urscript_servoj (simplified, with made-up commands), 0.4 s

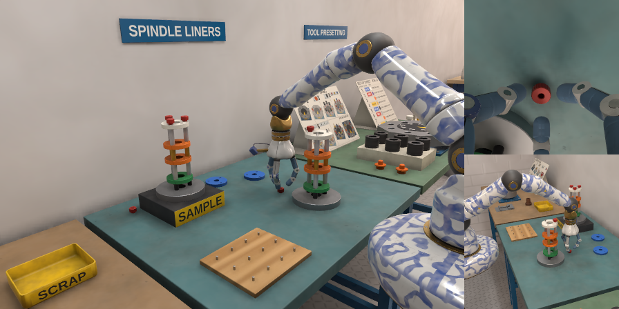R joints 21 51 20 78 -18 55 71, 612 -80 857, 0 1 -100, 37 -93 -1, 35, tips 0 -26 147, 22 13 147, -22 13 147. Torso joints 519. Base. Camera -78 755 1289, 71 -64 -29, -68 -73 -4
servoj([0.3608, 0.8831, 0.3497, 1.3574, -0.3187, 0.9613, 1.2438])
rq_move(192)
set_thumb([0.000, -0.026, 0.147])
set_index([0.022, 0.013, 0.147])
set_middle([-0.022, 0.013, 0.147])
set_torso([0.519])
set_base([0.000, 0.000, 0.0000])

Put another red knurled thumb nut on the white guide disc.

servoj([0.3580, 0.8887, 0.3462, 1.3628, -0.3203, 0.9470, 1.2478])
set_thumb([0.000, -0.025, 0.147])
